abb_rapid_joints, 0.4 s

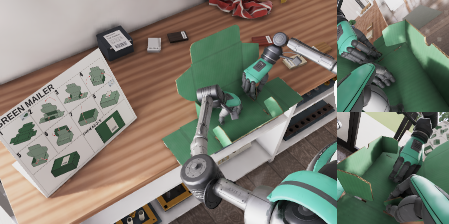R joints 33 44 -26 80 89 -86 -66, 464 -256 893, -13 7 -99, 18 98 5, 0, tips 16 40 124, 21 55 125, 4 53 126, -12 51 122, -28 50 109. L joints 63 8 -77 65 88 -58 -50, 468 -118 867, 0 -1 -100, 8 100 -1, 50, tips 15 -16 124, 21 -81 126, 4 -81 125, -13 -82 121, -28 -85 109. Torso joints 323. Base. Camera 18 594 1924, 46 -42 -78, -68 -73 -1
T_ROB_R: MoveAbsJ [33.3,43.9,-25.6,79.7,89.3,-86.4,-65.8], vmax, fine, tool0;
T_ROB_R: g_MoveTo 0.0;
T_ROB_R: Set_thumb [15.7,40.4,124.2];
T_ROB_R: Set_index [20.6,54.7,125.1];
T_ROB_R: Set_middle [3.7,52.6,125.5];
T_ROB_R: Set_ring [-12.2,51.1,121.6];
T_ROB_R: Set_little [-27.9,50.0,109.4];
T_ROB_L: MoveAbsJ [63.5,8.4,-77.0,64.8,88.1,-57.6,-49.8], vmax, fine, tool0;
T_ROB_L: g_MoveTo 49.8;
T_ROB_L: Set_thumb [15.1,-16.3,124.1];
T_ROB_L: Set_index [20.8,-81.3,125.7];
T_ROB_L: Set_middle [3.9,-80.8,125.3];
T_ROB_L: Set_ring [-12.7,-82.3,121.4];
T_ROB_L: Set_little [-27.9,-84.6,109.3];
Set_torso [322.8];
Set_base [0.0,0.0,0.0];

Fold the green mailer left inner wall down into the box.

T_ROB_R: MoveAbsJ [28.4,45.1,-24.4,83.1,88.1,-81.1,-68.7], vmax, fine, tool0;
T_ROB_R: Set_thumb [16.4,52.2,120.0];
T_ROB_R: Set_index [20.7,47.8,123.1];
T_ROB_R: Set_middle [4.1,48.6,123.8];
T_ROB_R: Set_ring [-12.3,50.0,121.1];
T_ROB_R: Set_little [-27.7,49.8,109.3];
T_ROB_L: MoveAbsJ [62.7,8.0,-77.4,63.0,88.1,-57.3,-51.2], vmax, fine, tool0;
T_ROB_L: g_MoveTo 53.4;
T_ROB_L: Set_thumb [15.1,-13.2,124.5];
T_ROB_L: Set_index [20.9,-81.4,125.9];
T_ROB_L: Set_middle [3.9,-80.7,124.8];
T_ROB_L: Set_ring [-12.7,-82.5,121.4];
